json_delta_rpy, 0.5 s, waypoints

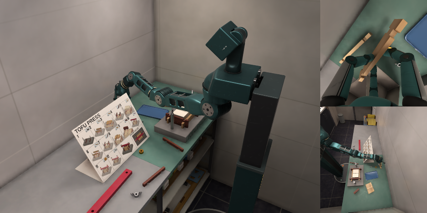R 739 -188 105, 15 3 -99, -97 -18 -16, 31, tips 0 -7 150, 28 16 153, -28 16 152. Base. Camera -171 987 1001, 40 -75 -53, -89 -47 -1

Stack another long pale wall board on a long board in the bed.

{"arm": {"position": {"x": -0.1, "y": 0.4, "z": 79.6}, "grip": 0.19, "thumb": {"thumb_x": 0.0, "thumb_y": 14.3, "thumb_z": -8.8}, "index": {"index_x": -2.3, "index_y": -1.2, "index_z": -0.7}, "middle": {"middle_x": 2.5, "middle_y": -0.3, "middle_z": -0.7}}}
